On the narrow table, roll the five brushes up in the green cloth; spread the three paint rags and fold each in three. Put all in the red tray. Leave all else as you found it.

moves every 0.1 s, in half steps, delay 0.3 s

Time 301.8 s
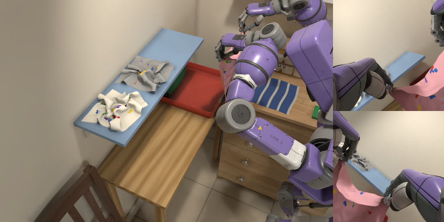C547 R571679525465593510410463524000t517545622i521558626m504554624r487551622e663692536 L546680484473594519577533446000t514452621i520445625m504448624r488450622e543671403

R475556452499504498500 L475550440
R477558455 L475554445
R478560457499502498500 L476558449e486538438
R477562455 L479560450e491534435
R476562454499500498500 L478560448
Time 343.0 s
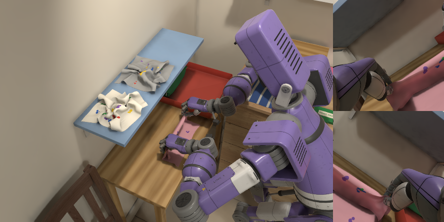C547 R511775500455587521422450537000t517544622i522557625m504555624r488551622e599740541 L489775451455587521578550463000t516455622i521442625m504444625r488448622e509731360

R525506492503500505500 L522506486503500505500
R522512494502502503500 L519510489501500506500
R517516494 L517516490e504506500
R515520493501500502500 L513520490501500502500i499514495e504506500
R513524494 L511522491e506510499
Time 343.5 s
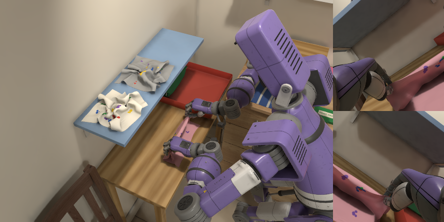C547 R516775498451584523424446536000t517544622i522557625m504555624r488551622e601741541 L493775448451584523576554464000t516455622i521442625m504444625r488448622e511733358

R508522498 L509522495m501506498e504510502
R504520500 L503522498
R504520500499500498500 L501522497499498498500t501485494
R503518501 L501520497m500506497r500501500
R501512502 L502512499499500498500i500515495
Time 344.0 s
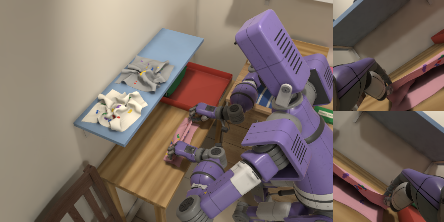C547 R520780496450583524425445535000t517544622i522557625m504555624r488551622e603745540 L497780446450583524575556464000t516455622i520442626m504445625r488448622e512736357

Li500515494
Lt501485493
Lt501484493i499515494m501506497r500501500
R500500500499500498500 L499500498499500498500
R501500497495500491500t500509496i499490496m500498499r500502500 L502498499496500490500t500490496i499512496m500504498r500498500
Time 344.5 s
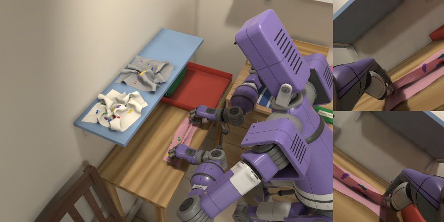C547 R521784496451584523424445536000t517544622i522557625m504555624r488551622e604746539 L497784446451584523576555464000t517455622i521442626m504445625r488449622e513737358

R502498496492500484500t499498501i499497499m500502501r500506500 L504498500492500484500t498501500i499505498m500499499r500494500
R504498495492500479500t498488502i499505500m500507501r500508499e485482507 L505498501490500480500t498513502i499497499m500493500r500489500
R504498495490500480500t498490502i499503500m500505501r500507500 L507498500490500480500t498510502i499500499m500496500r500494500
R506498494490500480500t499487502i500509501m500508501r500509500 L507496500491500482500t499514502i499493500m500492501r500492500
R507498493492500484500t500495500i500503500m500503500r500504500 L509498499492500484500t499505501i500497501m500497501r500497500
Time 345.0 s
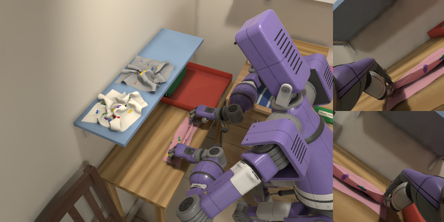C547 R521784495458589520420453538000t516542623i521557625m504556624r488555622e603745540 L498784445458589520580547462000t517457622i522442626m504444625r488446622e512736358

R507496493493500485500t500493500i500506500m500506500r500507500 L510498496492500484500t500507500i500492500m500493500r500492500
R509498495493500485500t500499500i500501500m500501500r500502500 L509498495493500485500t500501500i500498500m500499500r500498500
R509498495492500484500t500494500i500506500m500506500r500506500 L507496496493500485500t500506500i500494500m500494500r500494500
R507496496493500485500r500505500 L506496499493500485500t500505500i500495500m500495500r500495500
R502488496494500487500 L504490500493500485500
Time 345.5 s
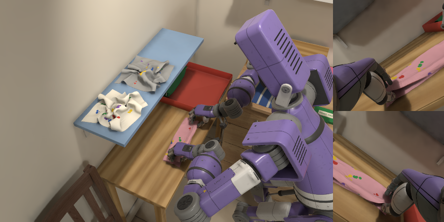C547 R524784494473596513414470541022t515528624i521565625m504565625r488566621e601742541 L501784445473596512587529460021t515471625i521435625m504435625r487435622e510733358

R501480497494500487500e484478505 L503482501494500487500e489478505
R499478498494500487500 L501478502494500487500
R495480499494500487500 L498480504494500487500
R485488502494498490500 L490488511495500489500
R472498508495498491500 L478498518495498491500
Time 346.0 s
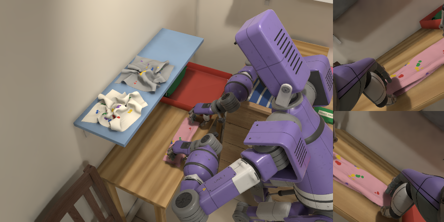C547 R525781492486599507411485542032t515523624i521570625m504570625r488571622e598738541 L503781444486599506590515458032t515476625i521430625m504430625r487429622e509729358

R461504512498498492500 L470502523496498493500
R453506515498498492500 L465506526498498492500
R448506518495500491500 L459506529498498492500
R448508518496500493500e474488492 L458508531498500492500
R468504513498498497500 L474506518
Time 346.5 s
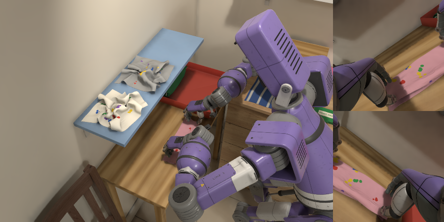C547 R520779494495600502409494542032t515523624i521570625m504570625r488571622e593735541 L499780447495600502591506459032t515477625i521430625m504430625r487429622e506726362

hold
L500498500
hold
R500502500t500498500i500502500m500502500r500502500 Lt500502500i500498500m500498500r500498500
R499506498501500502500 L504506507500502500500
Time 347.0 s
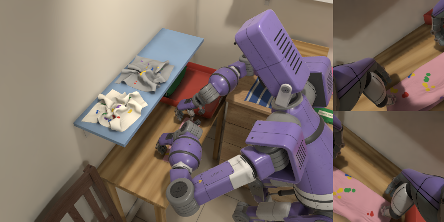C547 R510781497500600500409501541032t515523624i521570625m504570625r488571622e588733539 L491781453500600500591500459032t515477625i521430625m504430625r487429622e504726367

R499510498t500497500i500503500m500503500r500502500 L509510515499506503500t500502500
R501512497502500503500t500497500i500503500m500503500r500502500 L509510518500506504500t500503500i500498500m500498500r500497500e495502515
R501512497m500502500 L507510515502506503500i500498500m500498500r500498500
R501512497 L502514508
R500516500 L501518502
